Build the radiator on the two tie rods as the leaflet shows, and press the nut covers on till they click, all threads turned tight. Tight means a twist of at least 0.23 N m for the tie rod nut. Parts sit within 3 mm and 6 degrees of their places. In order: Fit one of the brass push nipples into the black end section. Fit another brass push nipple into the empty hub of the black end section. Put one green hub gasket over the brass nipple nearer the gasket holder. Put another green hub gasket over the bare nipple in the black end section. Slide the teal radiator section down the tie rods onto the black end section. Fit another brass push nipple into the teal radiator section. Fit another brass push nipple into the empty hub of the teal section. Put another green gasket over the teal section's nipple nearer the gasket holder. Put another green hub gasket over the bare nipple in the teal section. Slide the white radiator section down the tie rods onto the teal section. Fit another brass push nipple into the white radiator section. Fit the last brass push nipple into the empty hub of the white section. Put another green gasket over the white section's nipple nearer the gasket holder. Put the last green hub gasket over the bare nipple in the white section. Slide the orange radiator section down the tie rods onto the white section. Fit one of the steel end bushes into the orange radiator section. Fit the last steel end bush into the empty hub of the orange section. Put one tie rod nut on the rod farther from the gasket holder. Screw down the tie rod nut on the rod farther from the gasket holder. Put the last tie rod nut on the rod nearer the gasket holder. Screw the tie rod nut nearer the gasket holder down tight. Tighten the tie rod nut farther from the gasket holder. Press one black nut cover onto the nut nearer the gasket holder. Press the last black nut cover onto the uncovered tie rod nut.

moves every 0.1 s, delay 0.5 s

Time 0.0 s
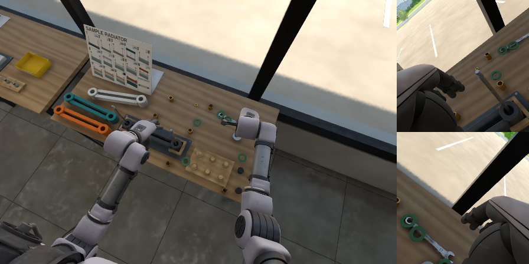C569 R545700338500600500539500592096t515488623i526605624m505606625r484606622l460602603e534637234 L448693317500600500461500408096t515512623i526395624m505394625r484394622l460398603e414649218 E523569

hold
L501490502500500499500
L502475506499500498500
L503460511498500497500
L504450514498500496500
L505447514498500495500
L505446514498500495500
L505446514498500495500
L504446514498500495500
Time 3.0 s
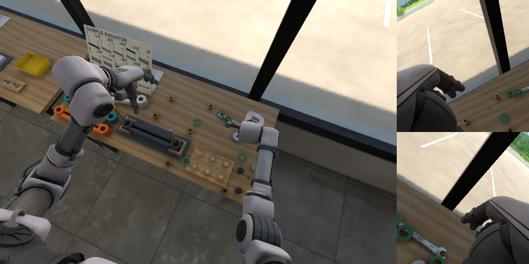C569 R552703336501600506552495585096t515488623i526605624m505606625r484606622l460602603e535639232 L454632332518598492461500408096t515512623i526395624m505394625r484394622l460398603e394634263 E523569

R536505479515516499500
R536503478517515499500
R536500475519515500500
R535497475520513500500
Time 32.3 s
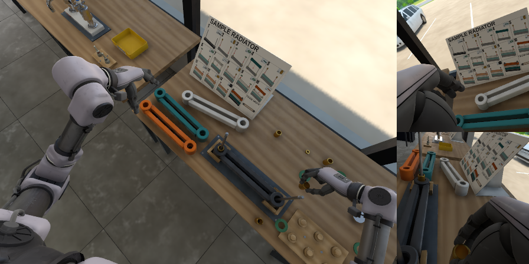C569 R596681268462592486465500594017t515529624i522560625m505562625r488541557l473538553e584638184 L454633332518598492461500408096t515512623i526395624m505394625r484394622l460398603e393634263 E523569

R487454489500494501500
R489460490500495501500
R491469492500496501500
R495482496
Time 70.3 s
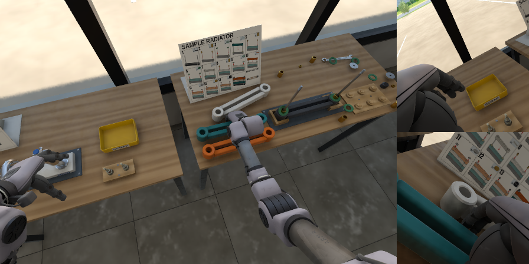C564 R537711358500600500472500596059t515510624i524584625m505584625r489540566l473538560e553645257 L401634280519598506530500405096t515512623i526395624m505394625r484394622l460398603e400635187 E483564

Rt500499500i500501500m500495500
Rt500510499i500496499m500496499l500500499
Rt501523497i499490499m500492498r500500497l500500498
Rt502534493i499485498m500486496l500500497
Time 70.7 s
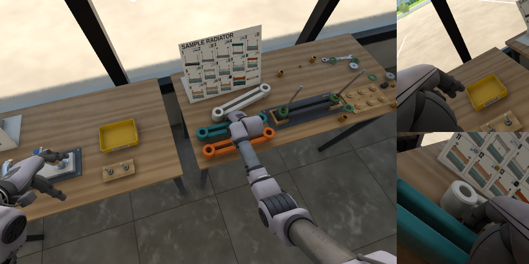C564 R537711358500600500472500596057t515511624i524582625m505583625r489540566l473538560e553645257 L401634280519598506530500405096t515512623i526395624m505394625r484394622l460398603e400635187 E483564

Ri499485498r500500497
R500495501t503533492i499483497m500483495r500500497l500500498
R500487501l500500498
R500474501r500500497l500500498
R500463502
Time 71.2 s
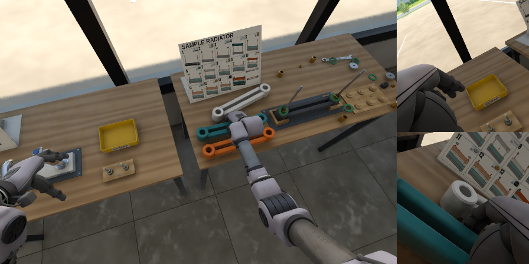C564 R537711358500600500472500596051t515513624i523579625m505579625r489540564l473538558e553645257 L401634280519598506530500405096t515512623i526395624m505394625r484394622l460398603e400635187 E483564

R503455502r500501497l500501498
R506451501500499500500
R511450500
R516450499500499500500r500501499l500501498
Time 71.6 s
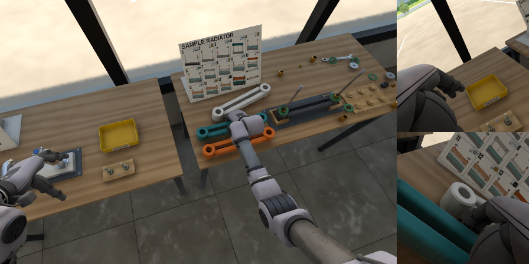C564 R537709358500600500472500596050t515514624i523579625m505579625r489540560l473538555e553646257 L401634280519598506530500405096t515512623i526395624m505394625r484394622l460398603e400635187 E483564

R518450499
R520448498500499500500
R519449499r500501499l500501499
R520449499
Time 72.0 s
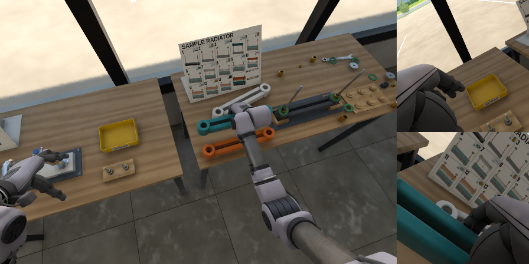C564 R539691358500600500472500596050t515514624i523579625m505579625r488541557l473538553e556646255 L401634280519598506530500405096t515512623i526395624m505394625r484394622l460398603e400635187 E483564

R520449499499499500500
R519451499
R519450499500499500500
R519449499
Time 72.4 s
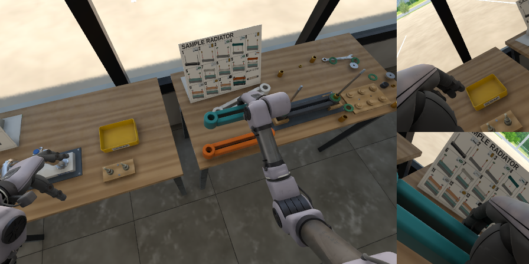C564 R546671357500600500471499596050t515514624i523579625m505579625r488542556l472539551e563646257 L401634280519598506530500405096t515512623i526395624m505394625r484394622l460398603e400635187 E483564

R517455499500499500500
R514464499
R508478499
R503490500
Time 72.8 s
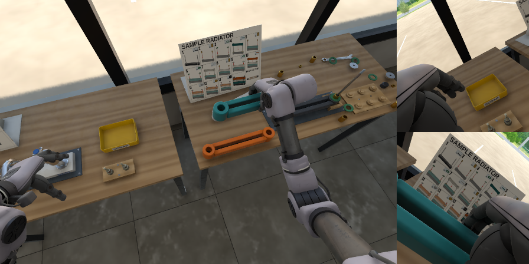C564 R554651356500600500470500595050t515514624i523579625m505579625r488543556l472540551e574642263 L401634280519598506530500405096t515512623i526395624m505394625r484394622l460398603e400635187 E483564

hold
hold
hold
hold
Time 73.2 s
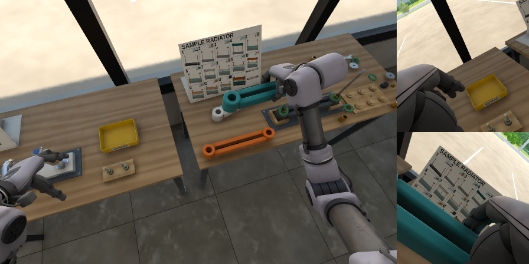C564 R560635355500600500469500595050t514514624i523579625m505579625r488543556l472540551e584635269 L401634280519598506530500405096t515512623i526395624m505394625r484394622l460398603e400635187 E483564

B500498500
B501491500
B502480500
B503468500
B504458500
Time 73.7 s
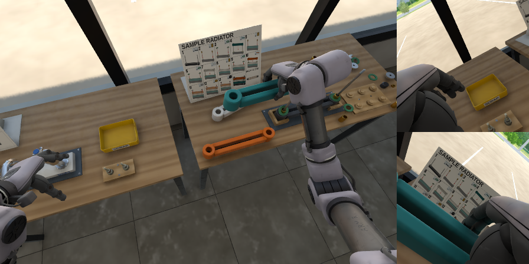C564 R561634355500600500469500595050t514514624i523579625m505579625r488543556l472540551e586634270 L401634280519598506530500405096t515512623i526395624m505394625r484394622l460398603e400635187 E483564

B505448500
B506440500
B506435500
B507432500
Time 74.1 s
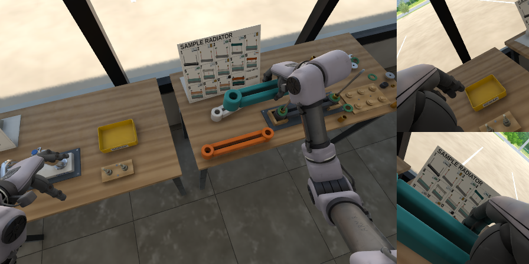C564 R560634355500600500469500595050t515514624i523579625m505579625r488543556l472540551e588634270 L401634280519598506530500405096t515512623i526395624m505394625r484394622l460398603e402635188 E483564

B507431500
B506432499
B506436499
B505444500
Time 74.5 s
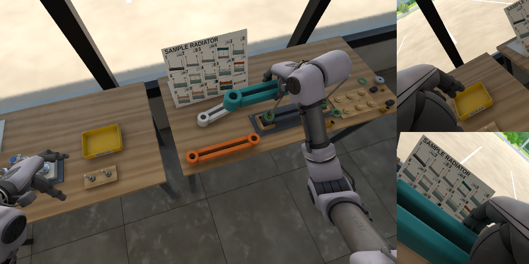C564 R560634355500600500469500595050t514514624i523579625m505579625r488543556l472540551e586634270 L401634280519598506530500405096t515512623i526395624m505394625r484394622l460398603e400635187 E483564

B505451500
B504459500
B503470500
B502482500
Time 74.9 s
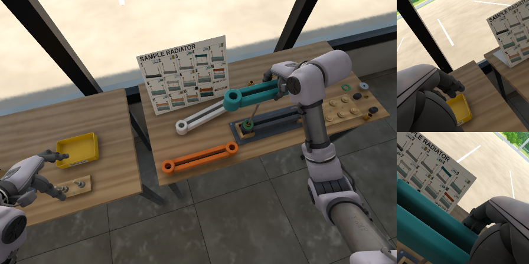C564 R561634356500600500469500595050t514514624i523579625m505579625r488543556l472540551e586634270 L401634280519598506530500405096t515512623i526395624m505394625r484394622l460398603e400635187 E483564

Rt505532492
hold
hold
hold
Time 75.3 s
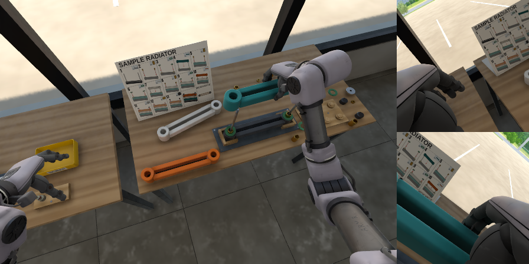C564 R561634355500600500469500595050t514514624i523579625m505579625r488543556l472540551e586634270 L401634280519598506530500405096t515512623i526395624m505394625r484394622l460398603e400635187 E483564

hold
Rt502533492m500484496
hold
hold
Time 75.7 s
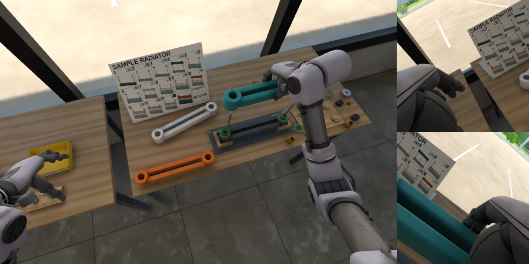C564 R561634355500600500469500595050t516514625i523579625m505579625r488543556l472540551e586634270 L401634280519598506530500405096t515512623i526395624m505394625r484394622l460398603e400635187 E483564

R503510502500499500500
R506522503
R508529502500498500500
R507527502
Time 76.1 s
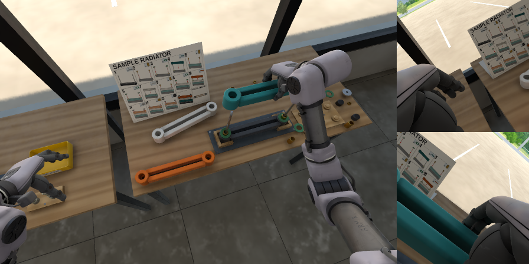C564 R561634355500600500469500595050t516514625i523579625m505579625r488543556l472540551e586634270 L401634280519598506530500405096t515512623i526395624m505394625r484394622l460398603e400635187 E483564

R504527502
R500529501
R499538500
R500547500
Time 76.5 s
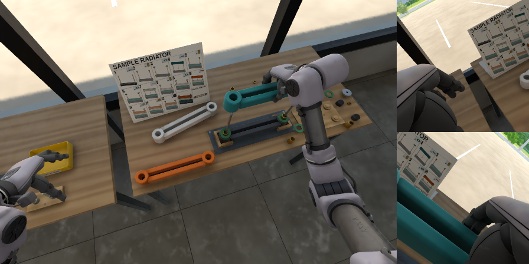C564 R562639356500600500468500595050t516514625i523579625m505579626r488543556l472540551e587635268 L401634280519598506530500405096t515512623i526395624m505394625r484394622l460398603e400635187 E483564

R500552500
R500551500
R500551501
R500549500t502532492
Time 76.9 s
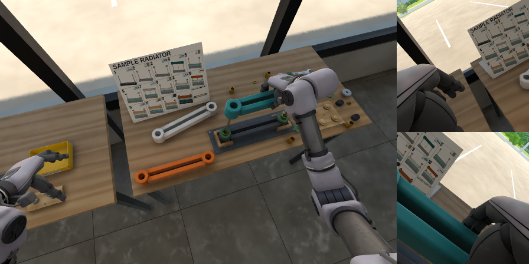C564 R563653357500600500466500594050t516514625i523579625m505579626r488543556l472540551e587638261 L401634280519598506530500405096t515512623i526395624m505394625r484394622l460398603e400635187 E483564

R500537500
R500525501
R500515502
R500511501
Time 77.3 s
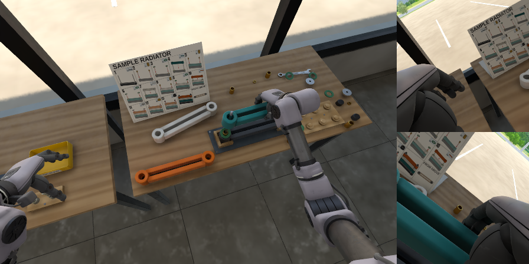C564 R563672356500600500466500594050t515514625i523579625m505579626r488543556l472540551e584642256 L401634280519598506530500405096t515512623i526395624m505394625r484394622l460398603e400635187 E483564

R500510500
R500510500
R500505501
R500500501
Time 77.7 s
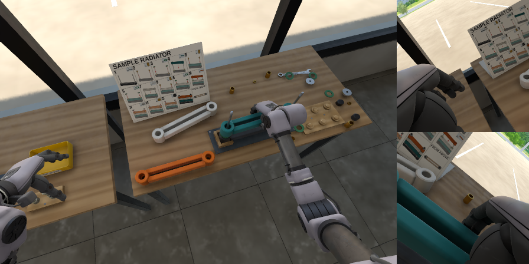C564 R563690356500600500466500594050t515514624i523579625m505579626r488543556l472540551e580644254 L401634280519598506530500405096t515512623i526395624m505394625r484394622l460398603e400635187 E483564

hold
hold
hold
hold
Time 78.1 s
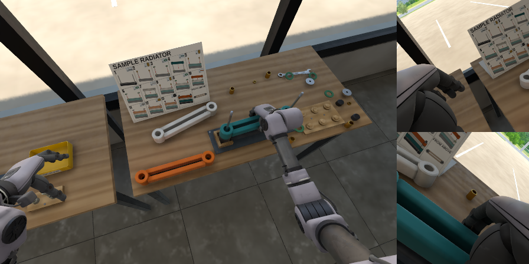C564 R563695356500600500467500594050t515514624i523579625m505579626r488543556l472540551e578645253 L401634280519598506530500405096t515512623i526395624m505394625r484394622l460398603e400635187 E483564

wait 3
R500498500
R501497500500501500500
R501495501
R501494501
hold
hold
R500500501
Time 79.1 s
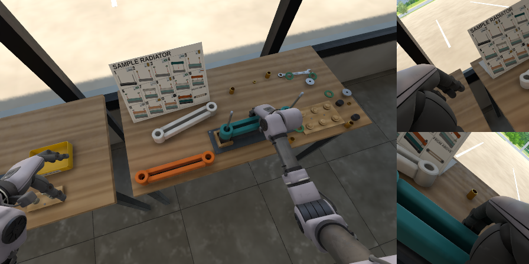C564 R563695356500600500467500594050t515514624i523579625m505579626r488543556l472540551e578645253 L401634280519598506530500405096t515512623i526395624m505394625r484394622l460398603e400635187 E483564

R500502501500501500500
R500502501
hold
hold
